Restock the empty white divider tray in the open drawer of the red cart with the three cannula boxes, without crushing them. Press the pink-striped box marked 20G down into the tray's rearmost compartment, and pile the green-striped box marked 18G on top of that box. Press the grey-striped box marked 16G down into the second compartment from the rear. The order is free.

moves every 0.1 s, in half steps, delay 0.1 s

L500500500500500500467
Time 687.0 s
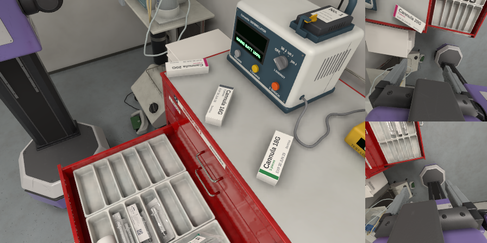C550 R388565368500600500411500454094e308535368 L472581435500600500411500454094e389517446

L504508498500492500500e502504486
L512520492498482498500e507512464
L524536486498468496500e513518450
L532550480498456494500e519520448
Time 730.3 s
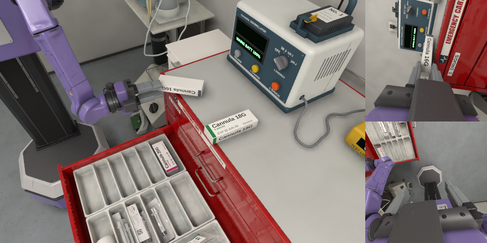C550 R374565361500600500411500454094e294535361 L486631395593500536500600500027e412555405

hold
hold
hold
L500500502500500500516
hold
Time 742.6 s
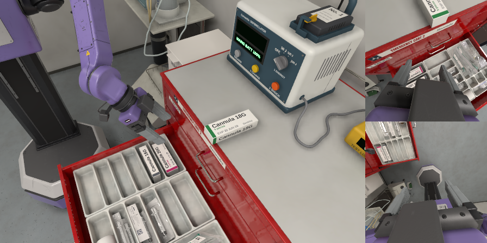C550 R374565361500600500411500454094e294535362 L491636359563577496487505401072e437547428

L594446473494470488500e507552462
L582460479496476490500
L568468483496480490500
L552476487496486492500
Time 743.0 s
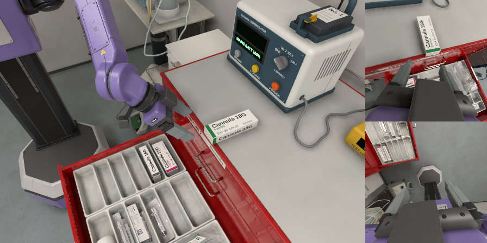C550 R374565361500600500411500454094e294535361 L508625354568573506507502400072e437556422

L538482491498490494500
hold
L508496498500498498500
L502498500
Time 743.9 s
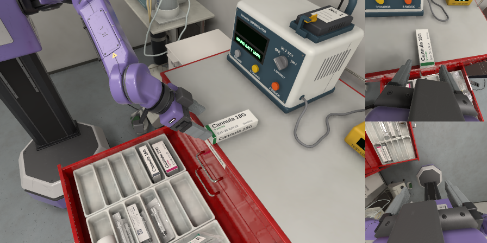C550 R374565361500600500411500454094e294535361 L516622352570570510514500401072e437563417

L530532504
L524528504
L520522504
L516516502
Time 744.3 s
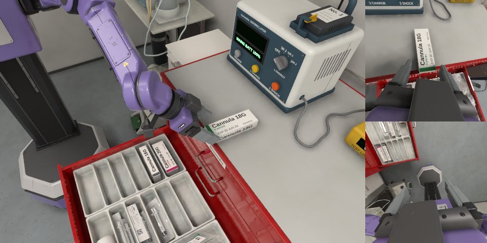C550 R374565361500600500411500454094e294535361 L521628353570571510515500401072e439569416

L512512502498500502500
L504506512498498508500
L496504524498498516500
L490500534498498520500
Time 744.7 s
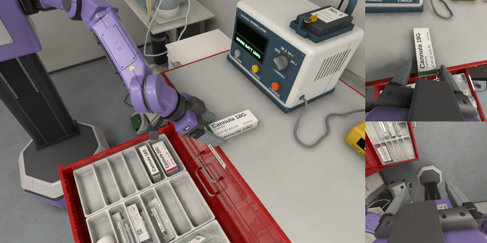C550 R374565361500600500411500454094e294535361 L524630354569572510515500401072e439573416

L488500534496498522500
L490498530496498518500
L492500522498498516500
hold
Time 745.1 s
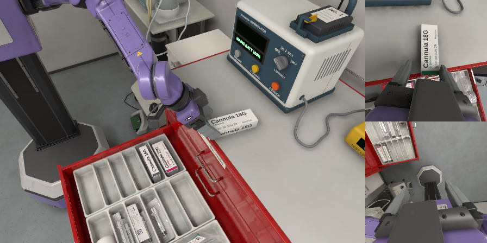C550 R374565361500600500411500454094e294535361 L522630359560580509516499401072e443567421

L498500506
hold
hold
hold
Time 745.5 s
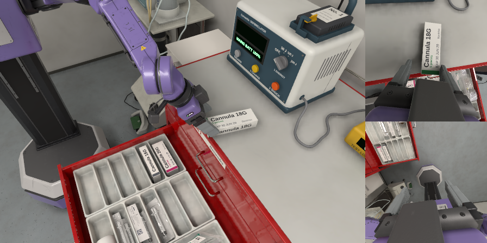C550 R374565361500600500411500454094e294535361 L521630361556582509516500401072e444566423

L500500500500500500497
hold
L500500500500500500497
hold
L498500500500500500497
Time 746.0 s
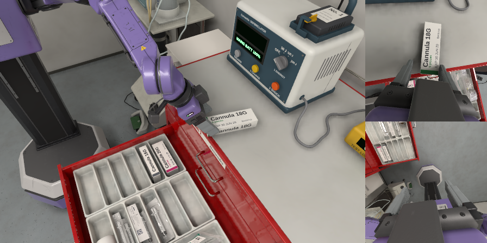C550 R374565361500600500411500454094e294535361 L521630361556582509516500401067e444566423

hold
L500500500500500500497
hold
L500500500500500500497
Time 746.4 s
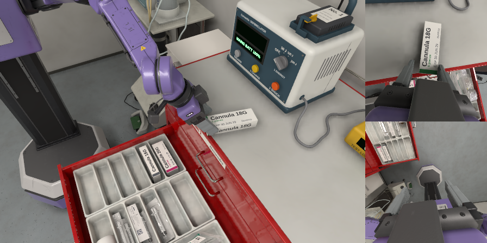C550 R374565361500600500411500454094e294535361 L521630361556582509516500401061e444566423

hold
L500500500500500500497
L500498500
L500498500500500500497
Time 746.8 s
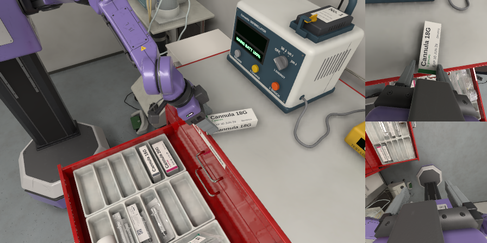C550 R374565361500600500411500454094e294535361 L521630361556582509516500401055e444566423

hold
L500500500500500500497
hold
L500500500500500500497
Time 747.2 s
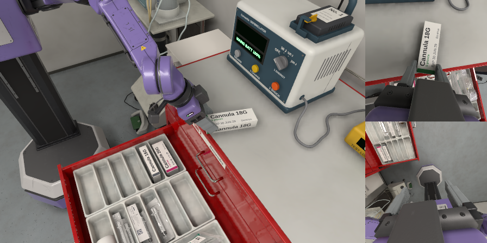C550 R374565361500600500411500454094e294535361 L521630361556582509516500401049e444566423

hold
L498500502500500500497
hold
hold
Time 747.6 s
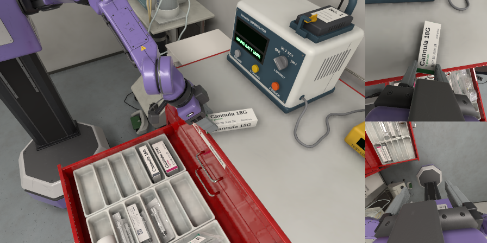C550 R374565361500600500411500454094e294535361 L521630361556582509516500401045e444566423

L500500500
hold
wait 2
L492478498
L482458498
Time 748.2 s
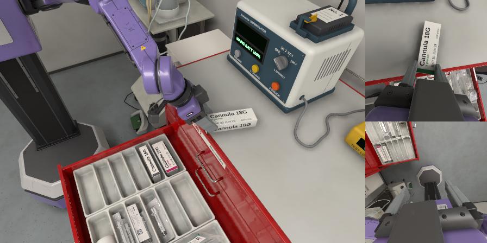C550 R374565361500600500411500454094e294535361 L521630361556582509516500401045e444566423

L462440497500506500500e498446530
L442440499500516500500
L414452501500534500500
L392468504500552500500
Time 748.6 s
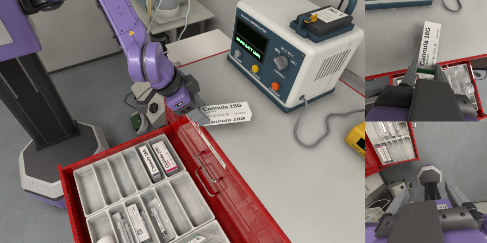C550 R374565360500600500411500454094e294535361 L514621360557582506511500401045e443558427

L374486508500564500500e499418602
L368496510500570500500e504442604
L374514514502570502500e515468600
L386534522502570502500e523492592
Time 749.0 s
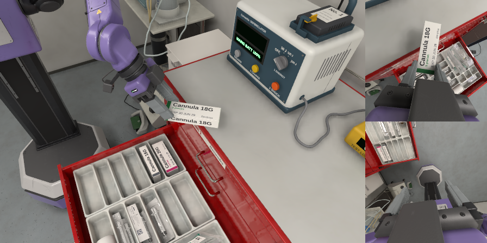C550 R374565361500600500411500454094e294535361 L492618361556581484473500404045e443543443

L406564533502564502500e531514582
L423590541500558502500e537532573
L449610547500546502500e541546559
L471620552500538502500e541558549
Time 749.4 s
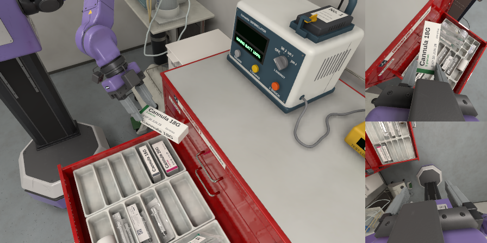C550 R374565361500600500411500454094e294535361 L476629367546582465438500421045e447544459

L489626554502532502500e541568541
L497626552502528502500e539576539
L501626552500528500500
L501624552500526500500
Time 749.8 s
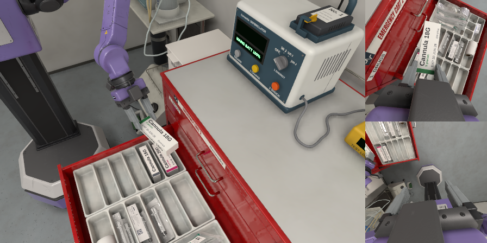C550 R374565361500600500411500454094e294535361 L474651376537582457424500435045e454555467

L501620552500526500500
L503614548500524500500
L503604542500522500500
L504592534500520500500
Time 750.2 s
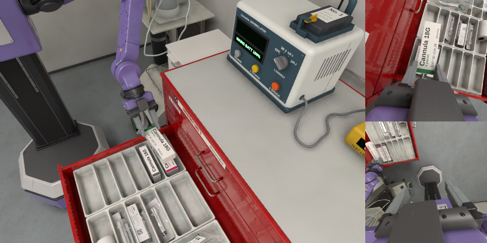C550 R374565361500600500411500454094e294535362 L474673385530582452415500448045e459570473

L506576526
L508564518
L508548512
L506534506
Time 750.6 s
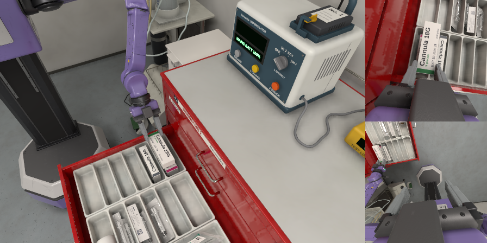C550 R374565361500600500411500454094e294535362 L476687389527582450411500454045e461579474

L504518502
hold
hold
hold
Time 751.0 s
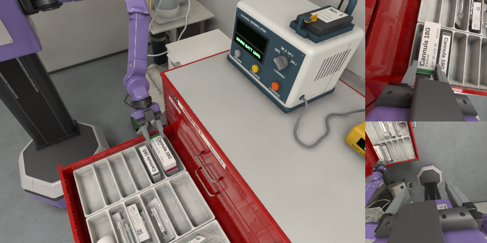C550 R374565361500600500411500454094e294535362 L476690390527582450411500454045e461583473

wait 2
L502510502500502500500
L506520506500504500500
L506528506
L504526504
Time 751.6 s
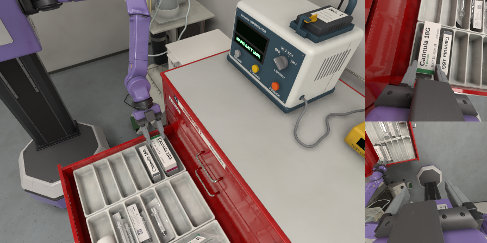C550 R374565361500600500411500454094e294535362 L477692390526582450411500455045e462583473

L502520502
L500514502
hold
L500502500
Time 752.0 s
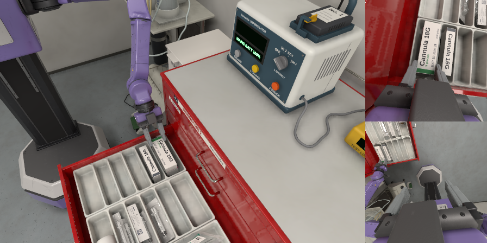C550 R374565361500600500411500454094e294535362 L477696391526582449411500455045e462586472

hold
hold
L500500500502500500507
hold
hold
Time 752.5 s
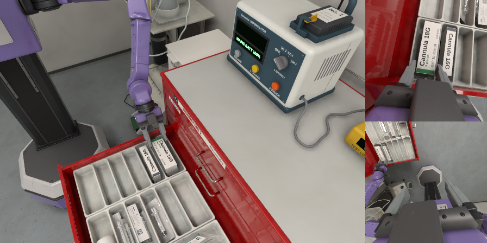C550 R374565361500600500411500454094e294535362 L477696391526583450411501455052e462586472

hold
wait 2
L500478500
L498454500
L494424496
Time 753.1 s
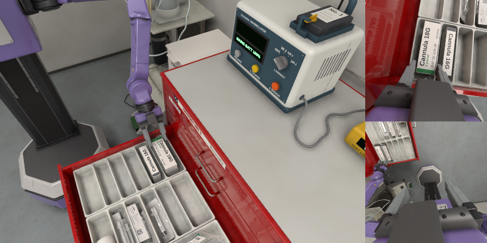C550 R374565361500600500411500454094e294535362 L477694391526583450411501455052e462585471

L484408492
L470396484
L460392479
L458400477
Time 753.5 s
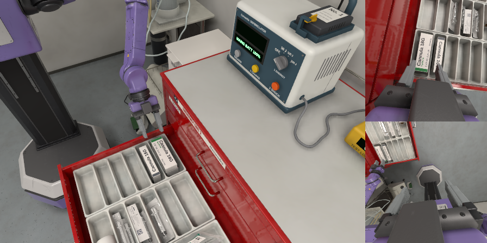C550 R374565361500600500411500454094e294535362 L474678389526583450411500455052e460577477

L462412479
L470434484
L478450488
L488472494
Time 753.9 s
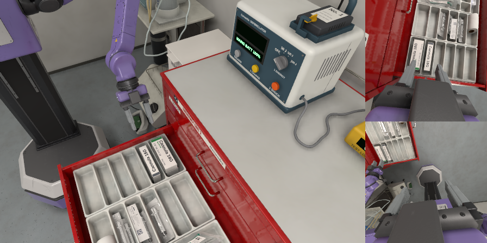C550 R374565361500600500411500454094e294535362 L468664386526583450411501455052e458566478

hold
hold
hold
hold
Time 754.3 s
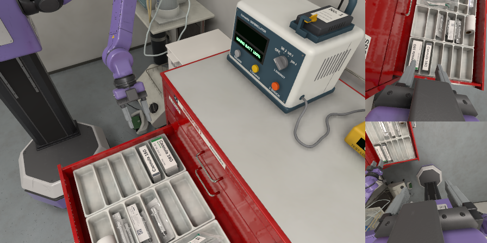C550 R374565361500600500411500454094e294535362 L467661385526583450411501455052e457562477

hold
hold
hold
hold
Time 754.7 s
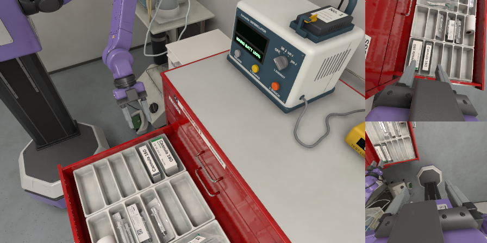C550 R374565361500600500411500454094e294535362 L467661385526583450411501455052e457563477

hold
hold
hold
hold
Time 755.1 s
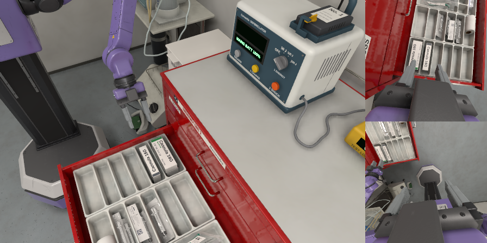C550 R374565361500600500411500454094e294535362 L467661385526583450411501455052e457563477

done
